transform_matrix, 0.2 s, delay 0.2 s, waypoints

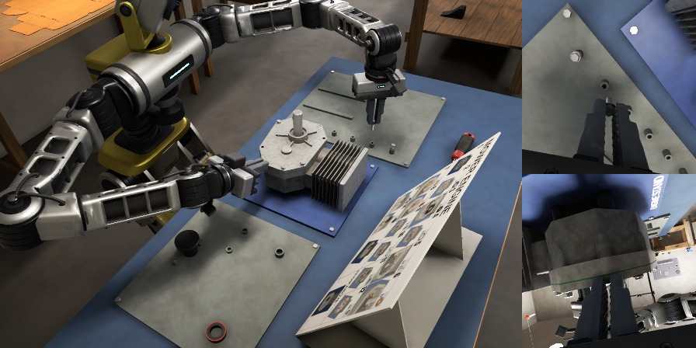R 378 -89 934, 18 91 -37, -98 20 0, 5. L 545 193 923, 1 0 -100, -83 -56 0, 9. Base. Camera 770 -687 1577, -40 61 -68, 87 49 -7
right matrix: -0.071 -0.981 0.182 0.378 -0.368 0.196 0.909 -0.089 -0.927 -0.002 -0.375 0.934; gripper: 0.005
left matrix: 0.558 -0.830 0.007 0.545 -0.830 -0.558 -0.003 0.193 0.006 -0.005 -1.000 0.923; gripper: 0.009
base: 0.000 0.000 0.000

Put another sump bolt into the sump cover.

right matrix: -0.073 -0.982 0.177 0.377 -0.369 0.191 0.910 -0.086 -0.927 0.001 -0.376 0.933; gripper: 0.007
left matrix: 0.981 -0.193 0.003 0.522 -0.193 -0.981 0.002 0.155 0.003 -0.003 -1.000 0.948; gripper: 0.000
